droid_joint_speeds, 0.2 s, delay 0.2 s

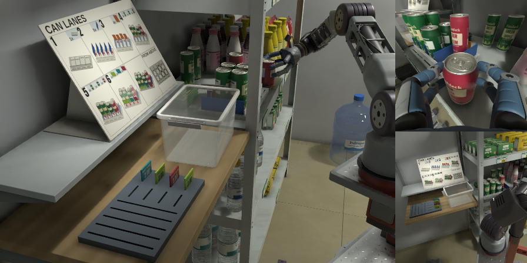R joints 128 61 60 -118 -97 144, 73 -644 82, 90 -28 -34, -29 -96 0, 59, tips 19 -38 147, 18 37 147, -18 38 147, -18 -38 147. Torso joints 351. Base. Camera 1387 407 600, -59 -68 -44, -75 66 -1

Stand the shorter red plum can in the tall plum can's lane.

[0.01, -0.06, -0.04, 0.00, -0.06, 0.08, 0.67, 0.000, 0.000, 0.000, 0.000, 0.000, 0.000, 0.000, 0.000, 0.000, 0.000, 0.000, 0.000, 0.000, 0.000, 0.000, 0.00]
